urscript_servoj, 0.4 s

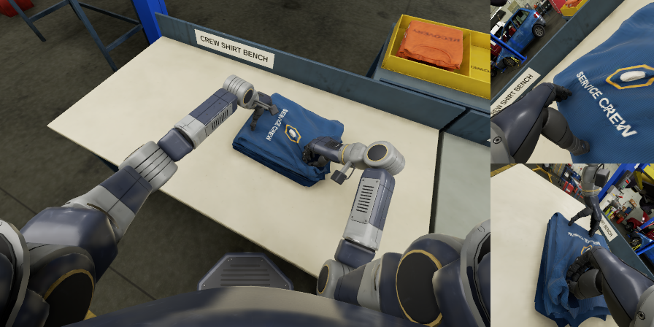R joints 16 6 7 102 40 -84 -54, 449 -212 82, 9 15 -98, 80 58 16, 3, tips 15 37 124, 21 55 125, 4 56 125, -13 56 122, -27 58 110. L joints -4 55 -50 46 38 -51 3, 639 -61 80, 1 -1 -100, -82 57 -1, 96, tips 15 9 122, 21 -106 124, 4 -106 125, -13 -107 121, -28 -103 103. Torso joints 640. Base. Head 0 60. Camera 99 -1 684, 50 0 -87, 0 -100 0
servoj([0.2869, 0.0961, 0.1143, 1.7757, 0.7006, -1.4673, -0.9444]) # right
rq_move(246) # right
set_thumb([0.015, 0.037, 0.124]) # right
set_index([0.021, 0.055, 0.125]) # right
set_middle([0.004, 0.056, 0.125]) # right
set_ring([-0.013, 0.056, 0.122]) # right
set_little([-0.027, 0.058, 0.110]) # right
servoj([-0.0638, 0.9621, -0.8764, 0.8008, 0.6551, -0.8921, 0.0512]) # left
rq_move(0) # left
set_thumb([0.015, 0.009, 0.122]) # left
set_index([0.021, -0.106, 0.124]) # left
set_middle([0.004, -0.106, 0.125]) # left
set_ring([-0.013, -0.107, 0.121]) # left
set_little([-0.028, -0.103, 0.103]) # left
set_torso([0.640])
set_base([0.000, 0.000, 0.0000])
set_head([-0.0010, 1.0503])

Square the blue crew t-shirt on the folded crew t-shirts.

servoj([0.2863, 0.1238, 0.1116, 1.7334, 0.6840, -1.4719, -0.9478]) # right
rq_move(232) # right
set_thumb([0.015, 0.032, 0.126]) # right
set_index([0.020, 0.056, 0.126]) # right
set_middle([0.003, 0.056, 0.125]) # right
set_little([-0.027, 0.057, 0.110]) # right
servoj([-0.0690, 0.9668, -0.8745, 0.7842, 0.6607, -0.8891, 0.0445]) # left
set_thumb([0.015, 0.008, 0.123]) # left
set_index([0.021, -0.107, 0.124]) # left
set_middle([0.003, -0.106, 0.126]) # left
set_little([-0.028, -0.104, 0.102]) # left
set_base([0.000, 0.000, -0.0003])
